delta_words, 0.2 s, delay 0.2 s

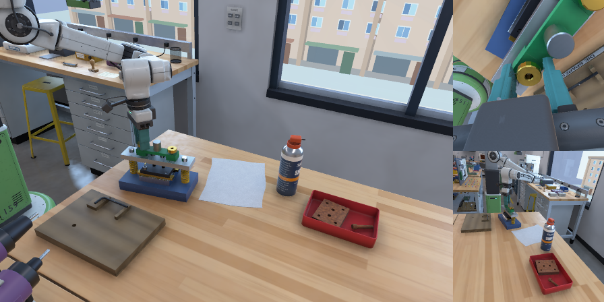R -244 512 885, 0 100 0, 52 0 -86, 35. Base. Camera 667, 2 51 86, 100 -4 0

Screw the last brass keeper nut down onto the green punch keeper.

R right 0 ccw 52 close 12 B500500500
